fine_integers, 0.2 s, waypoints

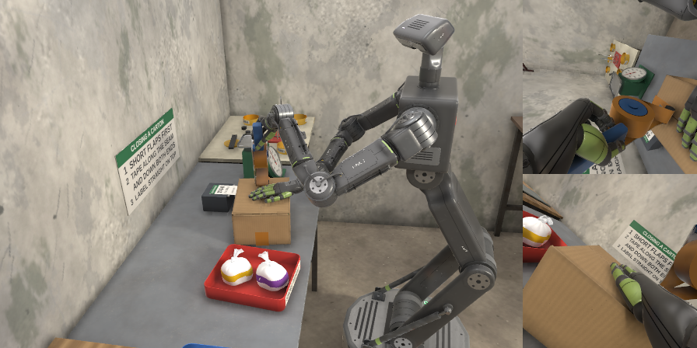R 518 132 77, 39 18 -90, 81 39 43, 29, tips 53 104 74, 27 143 97, 5 154 102, -17 145 98, -40 123 85. L 584 99 334, 64 5 -77, -16 99 -7, 15, tips 23 -24 125, 22 -56 125, 5 -52 122, -11 -42 109, -21 -31 96. Base. Camera 12 1485 959, 34 -83 -45, -93 -35 -5
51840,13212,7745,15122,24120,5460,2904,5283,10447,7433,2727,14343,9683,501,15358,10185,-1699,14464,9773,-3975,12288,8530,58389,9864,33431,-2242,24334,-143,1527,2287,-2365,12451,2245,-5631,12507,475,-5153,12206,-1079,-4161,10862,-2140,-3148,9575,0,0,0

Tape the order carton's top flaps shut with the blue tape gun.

48415,10776,8255,15386,24581,4690,913,5423,10467,7438,2672,13256,10664,497,13800,11545,-1673,13470,10747,-3967,12263,8475,57998,11838,32526,-2216,24400,-102,94,1402,-6112,10955,1928,-3467,11497,456,-4568,12006,-954,-3680,10439,-1775,-2942,9286,58,9,-1
